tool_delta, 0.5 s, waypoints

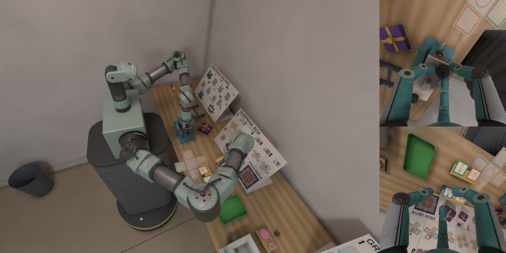R 230 788 413, 0 100 0, -29 0 96, 44, tips 0 -30 146, 26 15 147, -26 15 147. L 10 856 767, 0 100 1, -19 1 -98, 28, tips 0 22 145, 17 -16 145, -20 -6 144. Base. Camera 1008, 3 75 66, 100 -4 0

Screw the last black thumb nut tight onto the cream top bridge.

R500500500500500500501t500501500i500500500m500500500 L499500500500500354502t500500500i502500501m499498501 B500500500
